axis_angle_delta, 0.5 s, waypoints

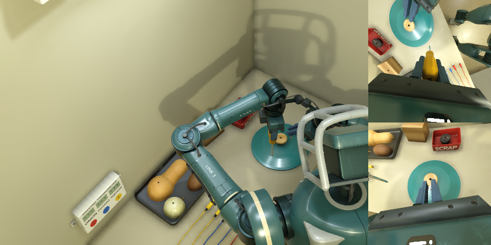R 481 -58 112, 41 58 -70, 81 -58 0, 10. L 407 45 241, 0 0 -100, -99 16 0, 27. Base. Camera -491 410 1552, 62 -6 -78, -23 -97 -11

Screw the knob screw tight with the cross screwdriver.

right position: 2.1 2.9 -0.9; gripper: 0.7
left position: 0.0 0.0 0.0; gripper: 0.0
base: 0.0 0.0 0.0
